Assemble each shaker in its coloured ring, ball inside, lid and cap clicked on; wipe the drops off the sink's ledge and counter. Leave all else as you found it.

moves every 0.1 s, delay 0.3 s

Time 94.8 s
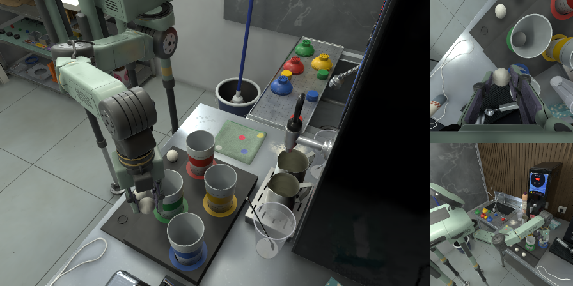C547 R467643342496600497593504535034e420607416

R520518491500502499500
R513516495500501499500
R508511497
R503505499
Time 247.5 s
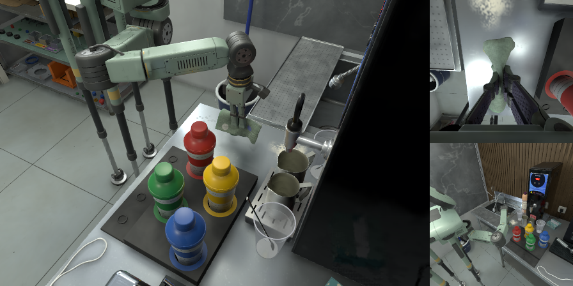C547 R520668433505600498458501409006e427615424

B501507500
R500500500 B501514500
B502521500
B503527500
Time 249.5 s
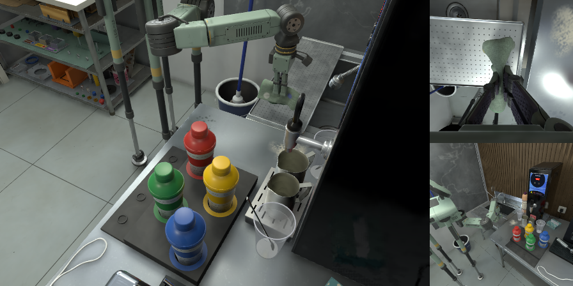C547 R558668472505600498458500409006e465615463

hold
hold
hold
hold
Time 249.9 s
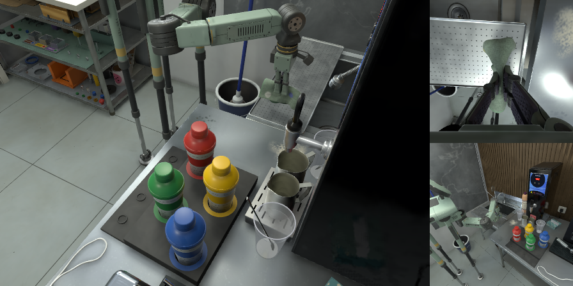C547 R559668473505600498458501409006e466615464

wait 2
R507499498498497499500
R515497494496494498500
R528495489494490495500
R539494484492487493500
R548494481491486492500
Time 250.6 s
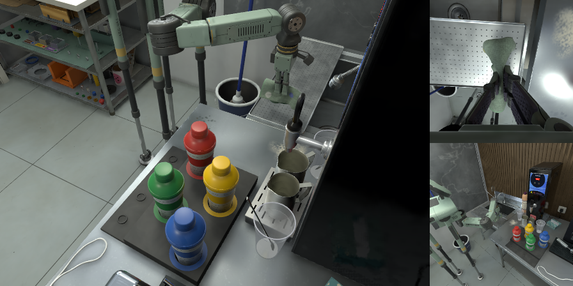C547 R560668473506600498459500409006e467615464

R550494480491486491500
R552495479492487490500
R551497479493489489500
R551499478494491489500
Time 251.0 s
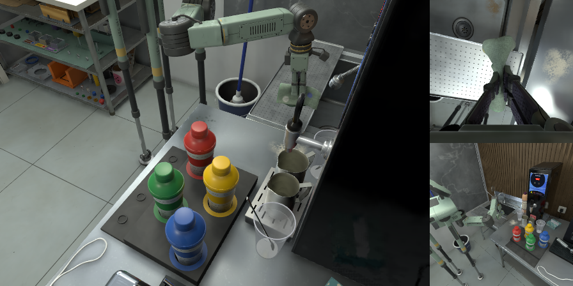C547 R575666467515598489474493404006e476615462

R552501478495492489500
R551503478497495489500
R550504478498496488500
R550505477499498488500
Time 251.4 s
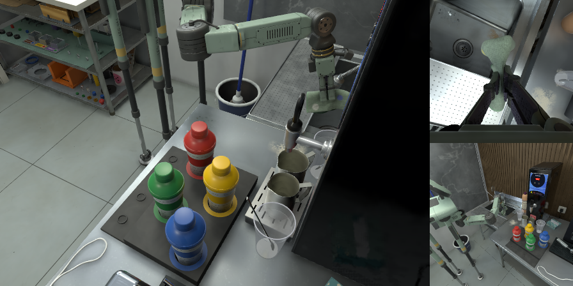C547 R596665459531594484489487401006e488618461

R550506476501500488500
R551508476503501488500
R549510476503502488500
R550510476503502487500
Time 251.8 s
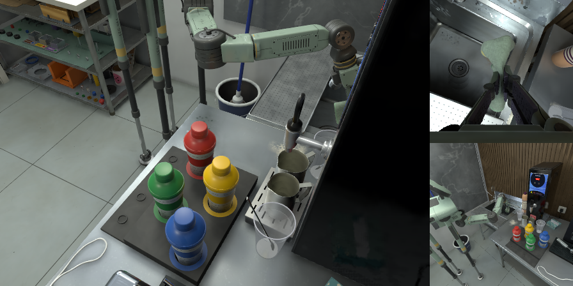C547 R617666450545588484493486401006e500624461

R549510476504502487500
R547512477504502489500
R544515479503502490500
R539518482502502492500
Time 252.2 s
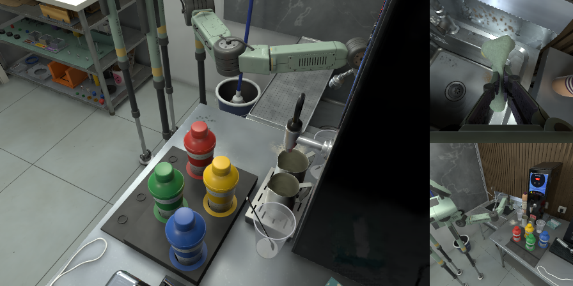C547 R638670440558580488490492401006e514633464

R532521485501502494500
R522519490
R513514494
R506506497
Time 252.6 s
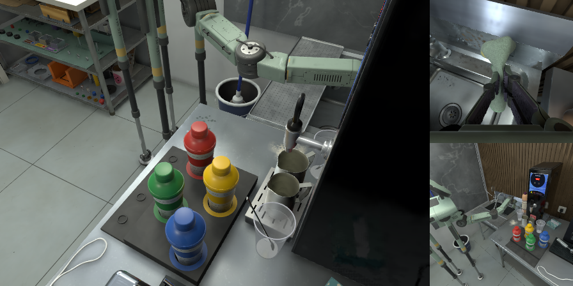C547 R657676431568573491487500401006e532639472

hold
hold
hold
R500505499
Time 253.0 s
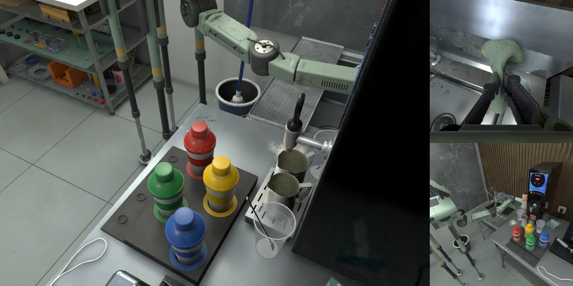C547 R663682429570571490486500401006e541641479

R500510499
R500519500
R500524501
R504523507
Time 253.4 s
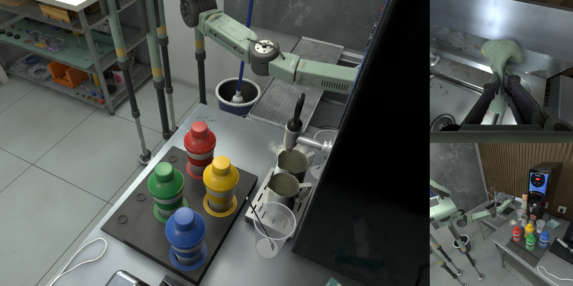C547 R663682428570571490486500401006e541642479

R509517515
R515509526
R518504534
R520502537
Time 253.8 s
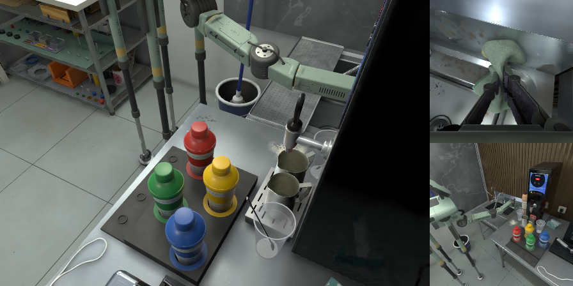C547 R664691429570571490486500401006e542646480

R521502537
R521501538
R520501538
R521501538
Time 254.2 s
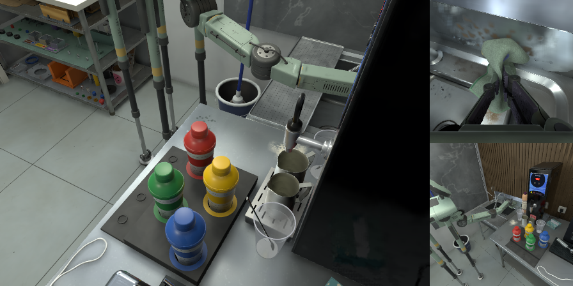C547 R670693442570571490486500401006e543647481

R520501536
R513502529
R503502520
R494501504
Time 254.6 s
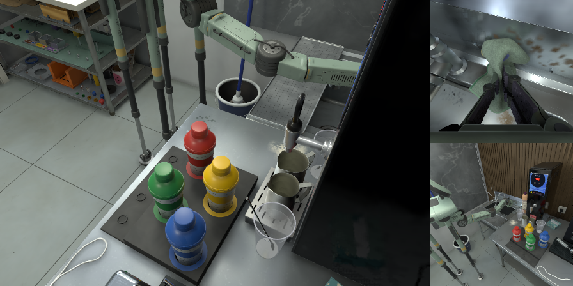C547 R679693458570571490486500401006e548646485

R488501491
R483501476
R483501469
R492501479
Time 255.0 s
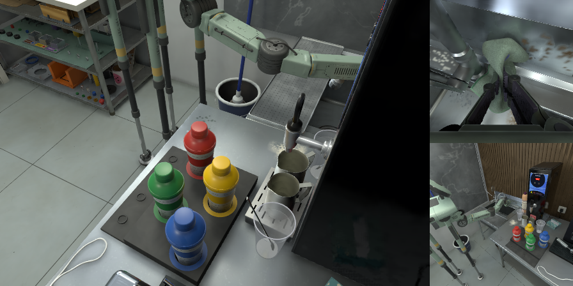C547 R681693466570571490486500401006e549645486

R504501498
R515501517
R519501523
R511501511
